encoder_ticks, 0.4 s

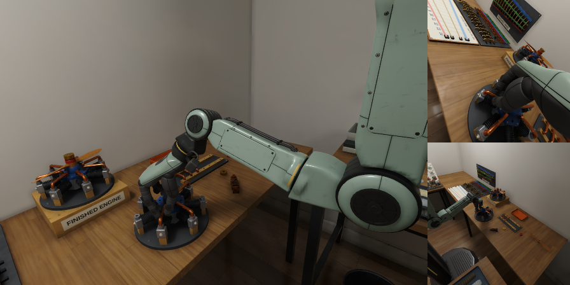R joints -5 -8 114 19 -74 -29, 488 121 92, -1 3 -100, 82 57 1, 3, tips 19 43 149, 31 64 151, 8 66 150, -13 51 67. Torso joints 734. Base. Camera 52 380 475, 62 -68 -38, -75 -66 -5
1990,1959,3346,2269,1208,1720,3,19,43,149,31,64,151,8,66,150,-13,51,67,734,0,0,2048

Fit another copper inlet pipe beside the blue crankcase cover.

1990,1958,3335,2270,1219,1716,0,23,63,142,28,52,146,7,57,146,-13,51,67,734,0,0,2048
